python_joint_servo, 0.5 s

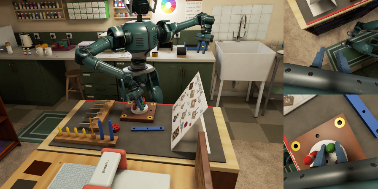R joints 81 64 -111 115 -121 43 29, 441 -238 75, 35 23 -91, 57 -82 1, 24. L joints 131 71 -119 114 -64 79 -35, 401 272 330, 8 -31 -95, -97 -26 0, 32. Torso joints 452. Base. Camera 1396 -754 734, -78 42 -47, 50 87 -5
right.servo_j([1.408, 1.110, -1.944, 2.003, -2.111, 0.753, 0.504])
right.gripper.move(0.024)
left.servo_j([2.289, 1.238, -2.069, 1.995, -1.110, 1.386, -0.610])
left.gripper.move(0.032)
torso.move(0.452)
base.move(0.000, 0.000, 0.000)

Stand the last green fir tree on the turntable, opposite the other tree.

right.servo_j([1.400, 1.108, -1.944, 1.999, -2.119, 0.746, 0.508])
right.gripper.move(0.039)
